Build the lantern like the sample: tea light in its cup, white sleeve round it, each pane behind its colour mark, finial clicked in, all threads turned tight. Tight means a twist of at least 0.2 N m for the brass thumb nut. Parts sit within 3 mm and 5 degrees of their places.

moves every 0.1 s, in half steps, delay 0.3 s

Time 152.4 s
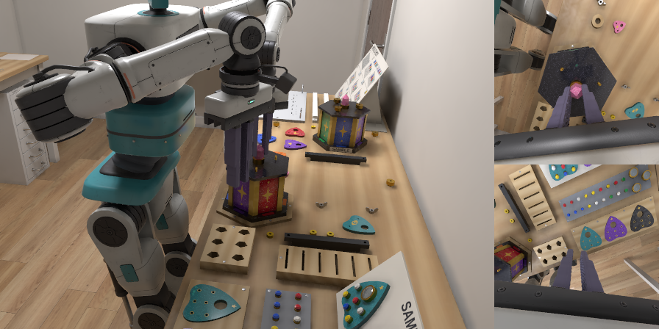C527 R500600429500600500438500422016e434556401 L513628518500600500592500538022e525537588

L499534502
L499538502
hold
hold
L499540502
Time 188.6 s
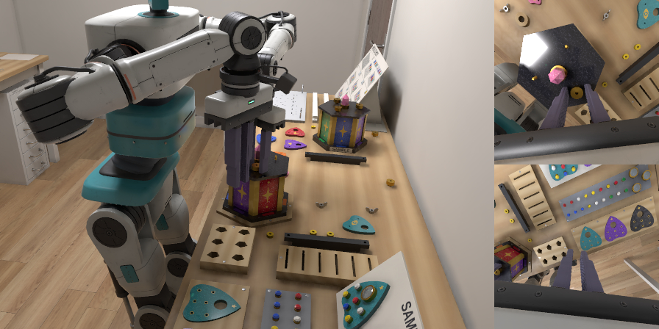C527 R500600429500600500438500422016e434556401 L512633505500600500587500450034e528557578

L500500500500390500500
L500500500500390500500
L500500500500388500500
L500500500500388500500
L500500500500388500500
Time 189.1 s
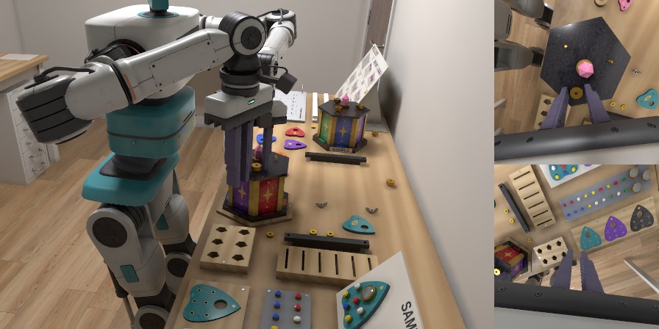C527 R500600429500600500438500422016e434556401 L512633505500600500587500550034e527555578

L500498500500388500500
L500500500500390500500
L500500500500390500500
L500500500502388501500e495478494
L500500500502388501500
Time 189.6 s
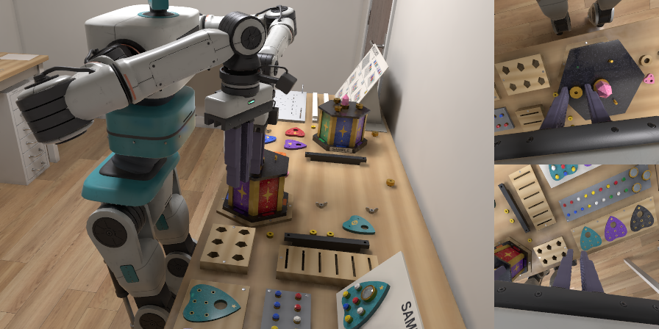C527 R500600429500600500438500422016e434556401 L512633505500600500500500600034e527553578

L499500498500396500480
L498500499500432500500
L500500500500472500500
hold
hold
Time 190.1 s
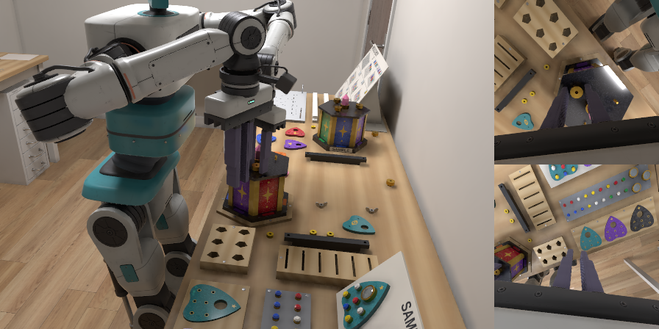C527 R500600429500600500438500422016e434556401 L512633505500600500417500555034e526548577

hold
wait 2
L500500500500544500500
L500500500500588500500
L500500500500604500500
L500500500500604500500
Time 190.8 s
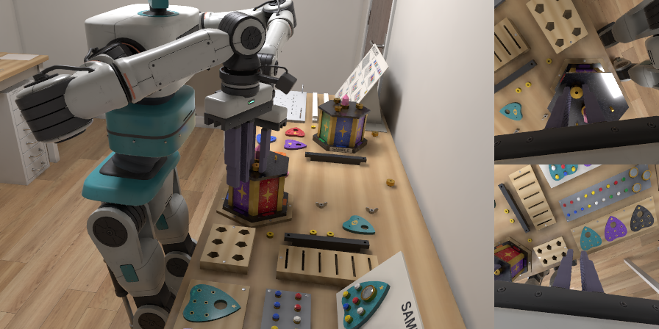C527 R500600429500600500438500422016e434556401 L512633505500600500415500553025e526549577

L500500500500604500500
L500500500500604500500
L500500500500606500500
L500500500500606500500
L500500500500606500500
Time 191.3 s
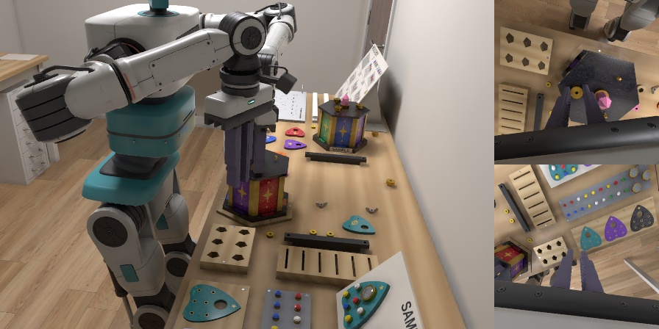C527 R500600429500600500438500422016e434556401 L512633505500600500496500600025e527553577

L500500500500604500500
L500500500500604500500
L500500500500606500500
L500500500499606502500
L502500501499604502500
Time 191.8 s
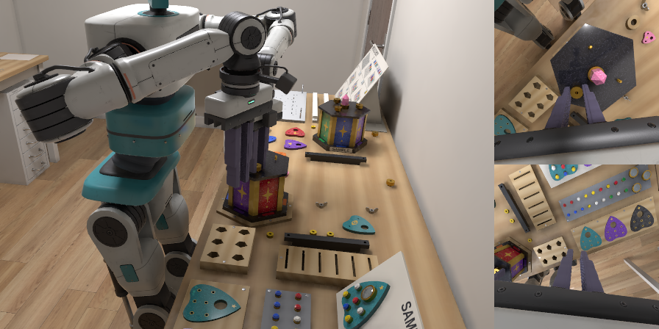C527 R500600429500600500438500422016e434556401 L512633505500600500581499559025e527555577

L502500501500604500500
L502500501500604500500
L500500500500606500500
L502500501500606500500
L502500501500604500500
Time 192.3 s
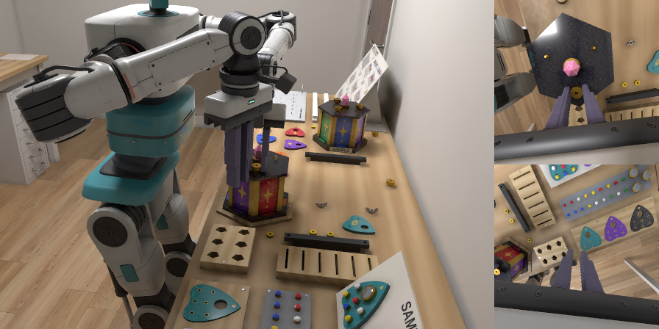C527 R500600429500600500438500422016e434556401 L512633505501600500594500465025e528558578

L502500501500606500500
L502500501500608500500
L500500500500608500500
L498500499500606500500
L498500501500598500500
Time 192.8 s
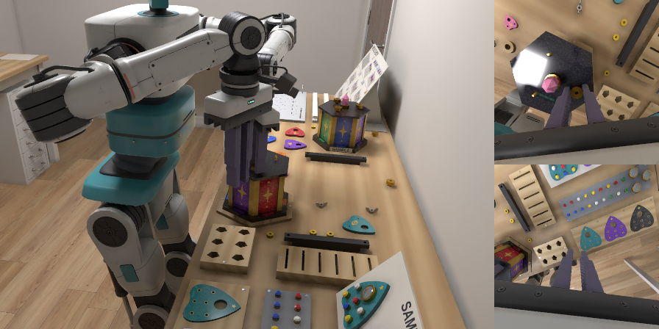C527 R500600429500600500438500422016e434556401 L512633505500600500523500403025e528560578

L499500502500564500500
L499500502
hold
hold
L499500502502540501500
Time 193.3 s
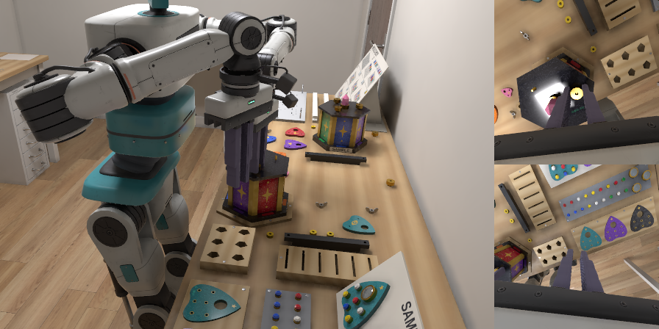C527 R500600429500600500438500422016e434556401 L512633505500600499450499413024e528561578

L499500502500572500500
L499500502500556500500
L501500502501522498500
hold
hold
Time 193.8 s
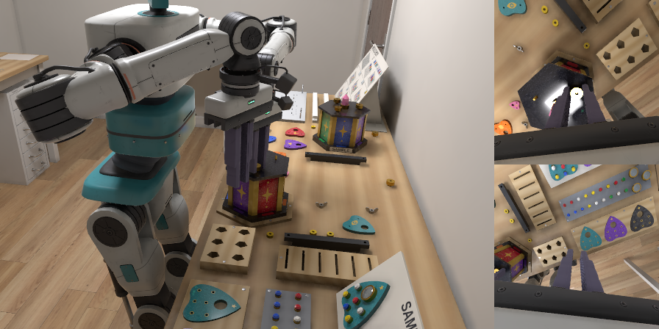C527 R500600429500600500438500422016e434556401 L512633505499600499426499433025e528561578

L501502502500538500500
L501502502500570500500
L501502502502552501500
hold
L502500501501506498500
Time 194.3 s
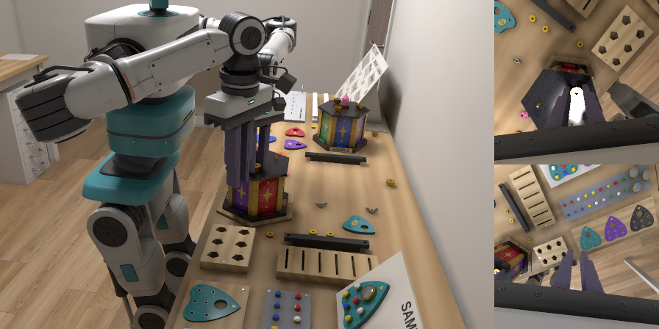C527 R500600429500600500438500422016e434556401 L511633505500600499413499451024e528561579

hold
hold
L502500501501504498511
hold
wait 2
L500498500
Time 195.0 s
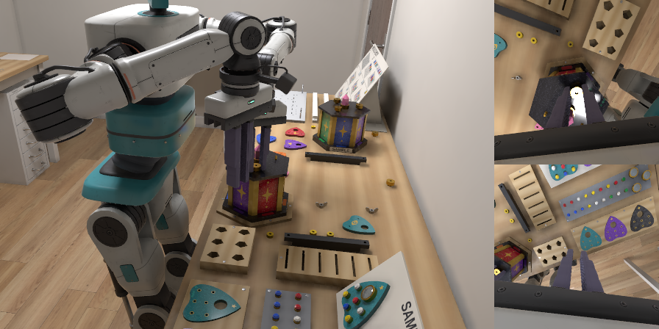C527 R500600429500600500438500422016e434556401 L511633505500600500407500464023e528561578

L500484500
L500466500
L500448500
L500440500
L500448500
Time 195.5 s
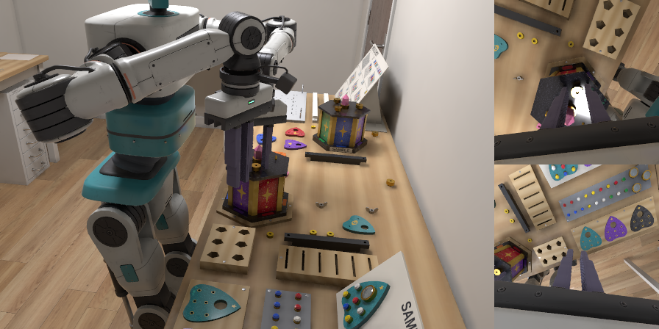C527 R500600429500600500438500422016e434556401 L512631505500600500406500465034e528559578

L500466500
L500484500
hold
hold
L500500500
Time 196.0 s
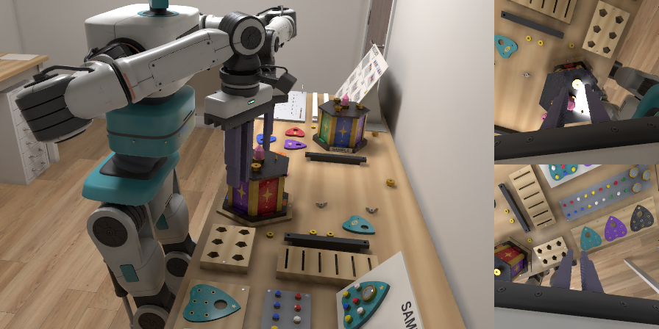C527 R500600429500600500438500422016e434556401 L512619505500600500406500465034e527554578

B500500496
B500500490
B500500483
B500500477
B500500470
R498500500 L499500498 B500500463
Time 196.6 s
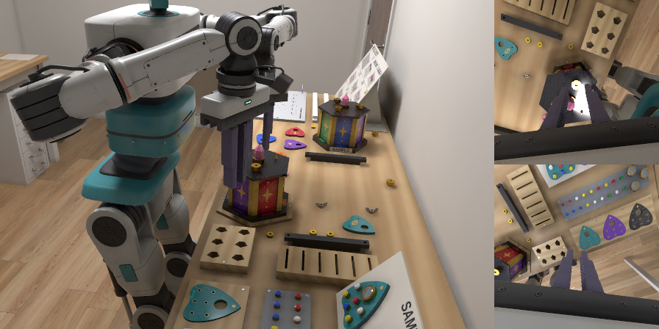C527 R497600427500600500436500423016e430556401 L511619503500600500405500468034e528554576

B500500456
B500500451
B500500445
B500500440
B500500435
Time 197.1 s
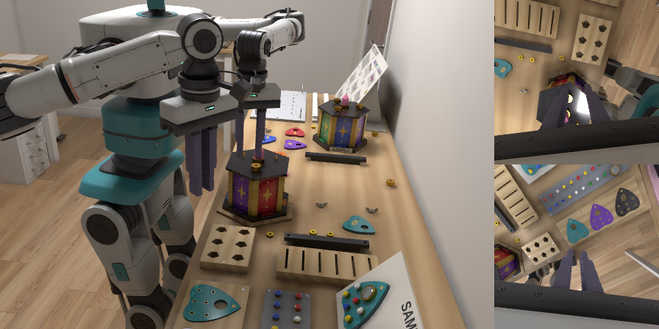C527 R479600418500600500425500434016e409556402 L504619491500600500402500482034e533554560

R498500498 B500500431
B500500428
B500500424
B500500421
B500500419
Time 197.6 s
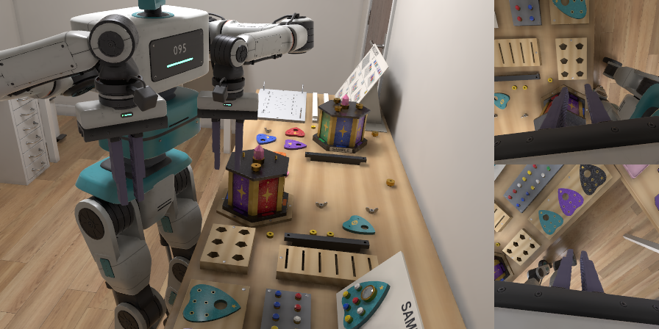C527 R447600410500600500411500454016e376556412 L490619474500600500400500507034e534554534

B500500418
B500500417
B500500416
B500500416
B500500417
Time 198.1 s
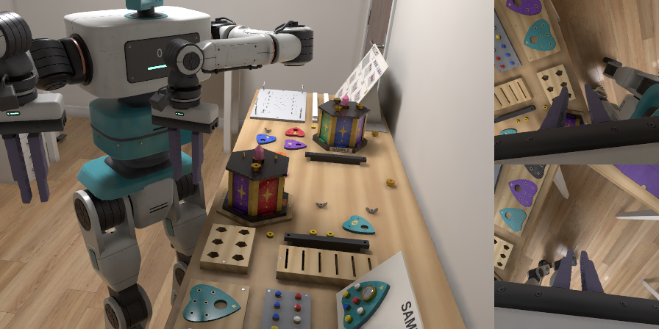C527 R407600411500600500401500483016e339556435 L467619459500600500407500537034e528554503

B500500418
B500500420
B500500423
B500500426
B500500429
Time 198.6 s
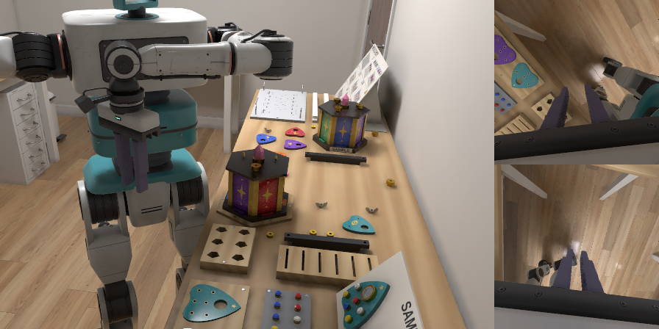C527 R368600424500600500401500515016e311556468 L440619452500600500423500564034e512554474

B500500433
B500500438
B500500443
B500500448
B500500454
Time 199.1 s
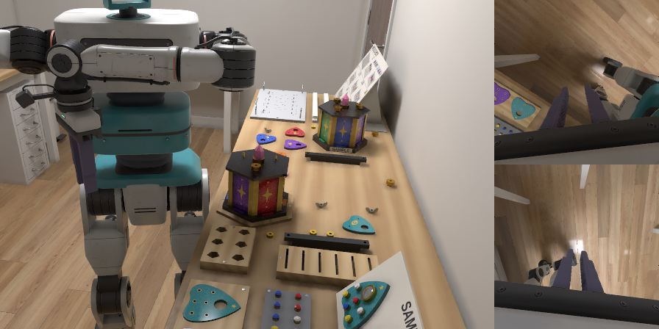C527 R340600445500600500408500540016e297556502 L417619452500600500443500582034e492554455

R503500499 B500500460
B500500466
B500500473
B500500480
B500500487
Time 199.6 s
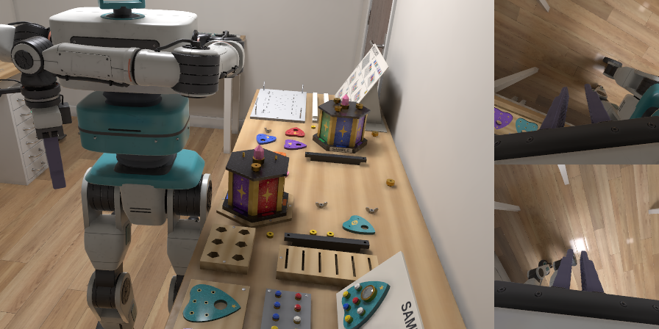C527 R326600461500600500416500555016e292556524 L402619456500600500457500591034e477554446

R501500498 L503500499 B500500493
B496500498
B485500500
B472500501
B460500500
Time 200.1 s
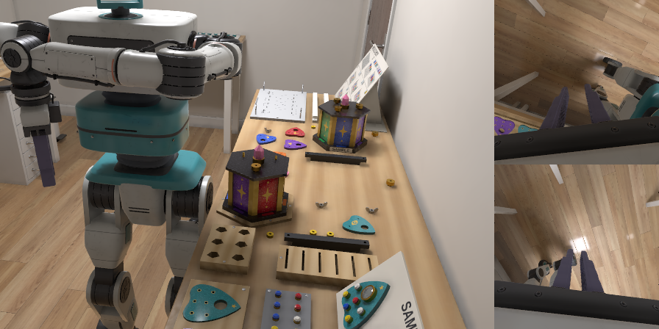C527 R323600466500600500419500559016e292556531 L399619457500600500462500592034e473554445

B450500500
B443500500
B438500500
B437500499
B439500500
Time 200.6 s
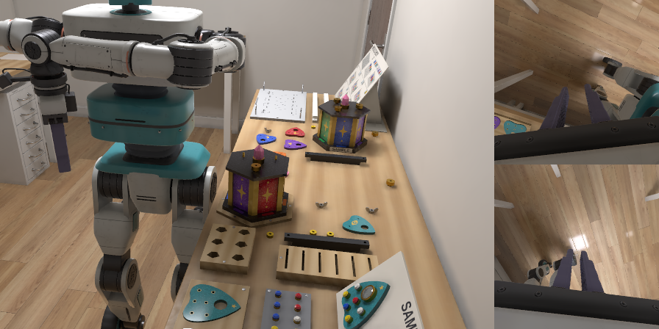C527 R326600488500600500419500559016e295556553 L402619479500600500461500592034e476554467

B445500500
B452500500
B462500500
B474500500
B487500500
